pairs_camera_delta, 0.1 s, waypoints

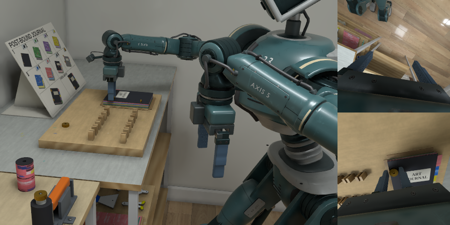R -212 -63 1528, -6 93 37, 4 -37 93, 29. L 83 87 830, -5 92 39, 17 39 -90, 110. Base. Camera 586, 5 -93 -37

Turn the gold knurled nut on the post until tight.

R: position x=+0 y=-1 z=-1 rotation rx=+3.4 ry=-50.0 rz=-20.2 | L: position x=-1 y=-1 z=+1 | base forward=+0 left=+0 turn_left=+0.0
